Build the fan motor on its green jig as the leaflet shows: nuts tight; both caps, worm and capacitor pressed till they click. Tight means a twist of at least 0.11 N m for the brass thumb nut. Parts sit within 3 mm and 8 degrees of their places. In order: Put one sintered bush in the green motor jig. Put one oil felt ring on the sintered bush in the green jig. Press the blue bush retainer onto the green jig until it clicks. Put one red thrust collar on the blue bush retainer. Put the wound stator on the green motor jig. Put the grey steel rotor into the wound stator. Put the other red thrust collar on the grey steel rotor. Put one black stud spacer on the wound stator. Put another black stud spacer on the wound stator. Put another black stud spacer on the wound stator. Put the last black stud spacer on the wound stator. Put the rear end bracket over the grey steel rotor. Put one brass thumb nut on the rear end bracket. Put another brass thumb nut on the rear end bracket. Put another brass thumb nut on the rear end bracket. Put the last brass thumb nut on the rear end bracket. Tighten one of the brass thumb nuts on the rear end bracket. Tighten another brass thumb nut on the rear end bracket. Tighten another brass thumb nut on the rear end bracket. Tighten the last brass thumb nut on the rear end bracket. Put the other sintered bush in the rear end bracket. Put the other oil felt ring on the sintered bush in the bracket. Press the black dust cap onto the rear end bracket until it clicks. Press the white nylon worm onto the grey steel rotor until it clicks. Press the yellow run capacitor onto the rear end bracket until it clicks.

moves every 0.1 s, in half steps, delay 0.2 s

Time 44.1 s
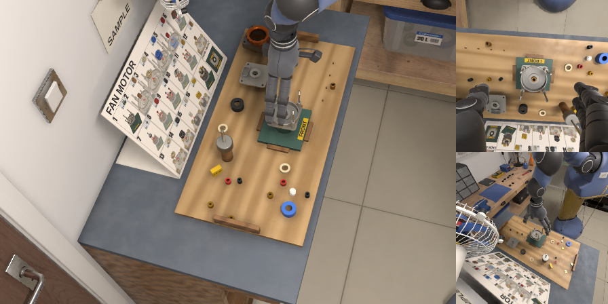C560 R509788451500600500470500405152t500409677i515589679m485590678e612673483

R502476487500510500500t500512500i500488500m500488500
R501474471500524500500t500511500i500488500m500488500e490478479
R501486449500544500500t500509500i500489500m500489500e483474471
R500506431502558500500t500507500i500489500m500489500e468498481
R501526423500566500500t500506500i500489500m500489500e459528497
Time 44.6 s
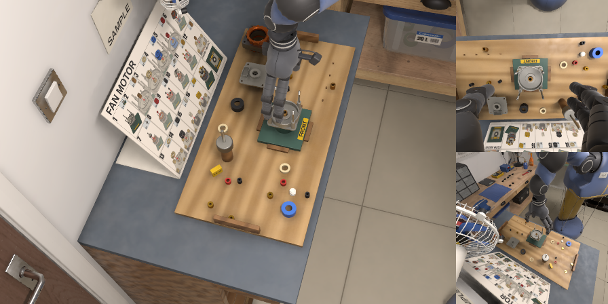C560 R509785443500600500448500415128t500423677i515573678m485574678e610669479

R500546429498564500500t500506499i500488500m500489500
R502564439498554500500t500507499i500488500m500489500
R501574449498544502500t500508500i500488500m500489500
R502580455498538502500t500508500i500488500m500489500
R501578461500534500500t500509500i500488498m500488500
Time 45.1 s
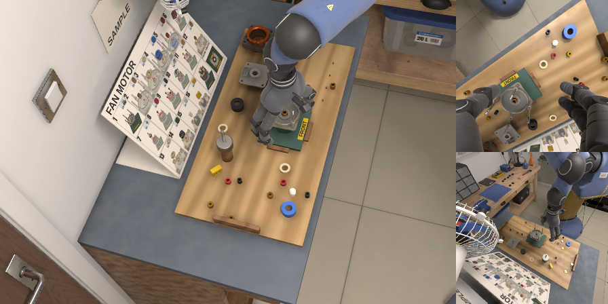C560 R508799428500600500415500447102t500433677i515557678m485558678e599678479

R502574463500532500500t500509500i500488492m500488495
R502564467498528502500t500509500i500488487m500488490
R504552475498522502500t500509500i500488485m500487483
R503540483498514502500t500509498i500489490m500489487
R502530487498508502500t500511491i500497495m500492492
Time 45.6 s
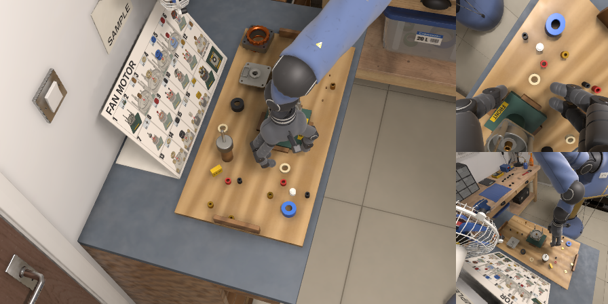C560 R507818419500600500404501473068t500446677i515536665m485538668e588688478

R503524493500506500500t500512486i500498498m500497497
R503520495500504500500t500512485i500498500m500498500
R501512496t500511491i500499500m500499500
Rt500504502i500496499m500496499
Rt500495505i500499500m500499500
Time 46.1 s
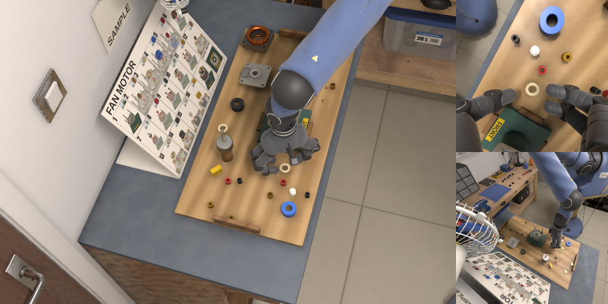C560 R507825417500600500402500478042t500465660i515530660m485530660e585692478

Rt500499498
Rt500502495
Rt500505495m500501500
hold
hold
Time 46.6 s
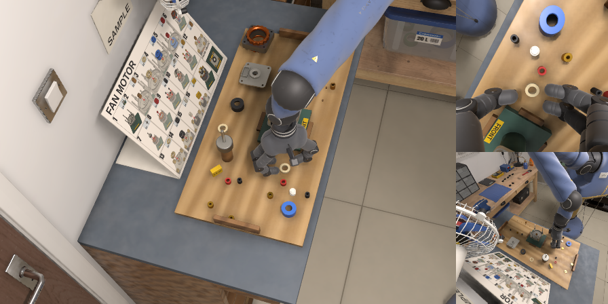C560 R507825417500600500403500478040t500467659i515529660m485529660e585692478

Rt500501500
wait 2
R504510499
R504524499
R504528499
R502520500e490510500
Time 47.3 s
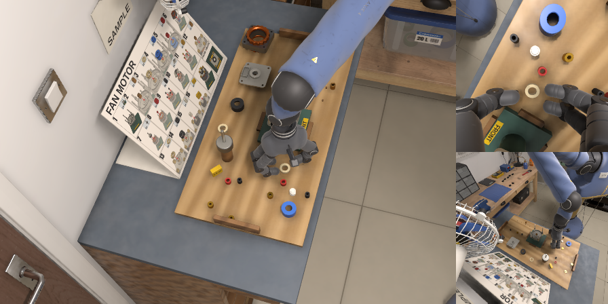C560 R507828417500600500403500478038t500469658i515529660m485530660e584693478

R504510497e494506499
R502500498e498506502
Re498506502
Ri500501500
hold
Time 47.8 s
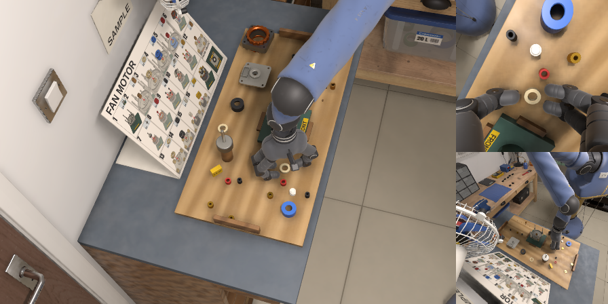C560 R507831417500600500403500478038t500469658i515529660m485529660e583694478

hold
R504498499
R504500499i500501501
Ri500501501
Rm500500501
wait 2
Rt500505500i500496501m500496501
hold
Ri500495500m500495500
Rt500503500i500495500m500495500
Ri500495500m500495500
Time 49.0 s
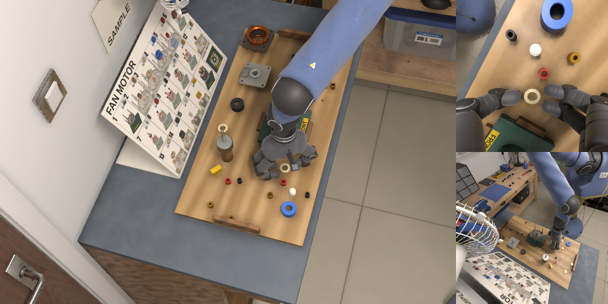C560 R507831417500600500403500478030t500473658i515526660m485526660e583694478

Rt500503500i500495500m500495500
R502500500t500503500i500496500m500496500
Rt500503500i500496500m500496500
Rt500503500i500496500m500496500
Rt500499501i500500501m500496501
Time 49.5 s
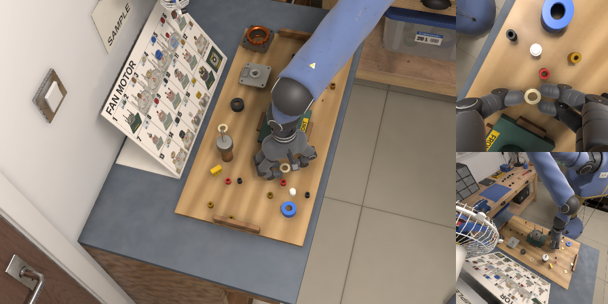C560 R507831417500600500403500478021t500477658i515520659m485520659e583694478

Rt500499500m500499500
Rt500501499i500499500
Rt500503498i500498499m500499499
hold
R504492499t500504499
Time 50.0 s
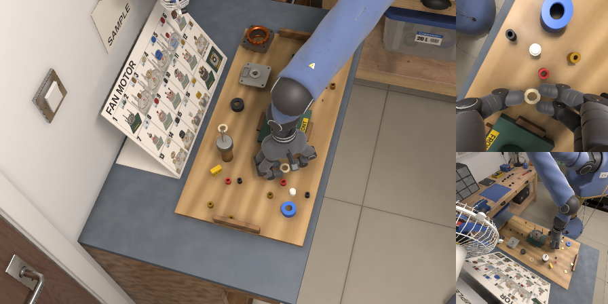C560 R507831417500600500403500478019t500477658i515519660m485517660e583694478

R504480499i500498500m500498500
R502460502500502500500i500497499
R503438506500504500500
R503420518500508500500m500497499
R504408536500516500500
